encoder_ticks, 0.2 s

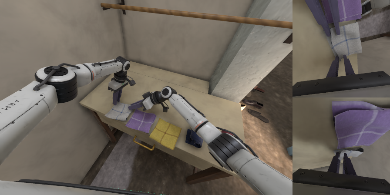R joints 43 0 -45 54 74 -58 -41, 543 137 808, 8 78 -62, -89 33 31, 20. L joints 79 9 -107 33 90 -88 -86, 569 243 810, -20 26 -94, -90 33 28, 20. Torso joints 389. Base. Head 6 49. Camera 148 8 1355, 66 7 -75, 10 -100 0
2535,2051,1538,2668,2887,1391,1584,20,2947,2155,835,2429,3075,1049,1074,20,389,0,0,2048,2113,2602

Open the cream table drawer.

2539,2051,1535,2668,2879,1398,1582,20,2950,2161,839,2440,3072,1062,1081,20,389,0,0,2048,2113,2602
